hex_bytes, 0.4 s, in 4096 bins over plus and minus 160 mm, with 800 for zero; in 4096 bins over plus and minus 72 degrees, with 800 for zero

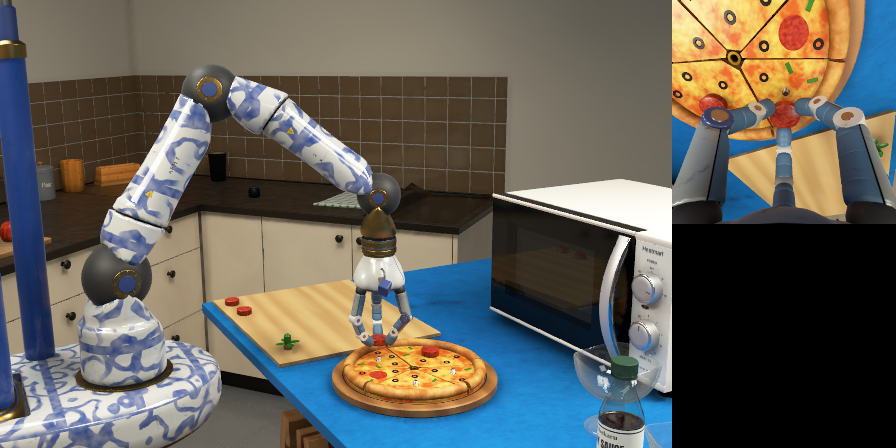R 66 513 1352, 0 100 -1, -89 0 46, 25, tips 0 -19 146, 18 11 146, -19 11 146. Base. Camera 579, 0 22 97, 100 2 0

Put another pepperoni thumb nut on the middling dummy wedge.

87B7CC8668017F47FAEC9800800800800800800800800800800800800
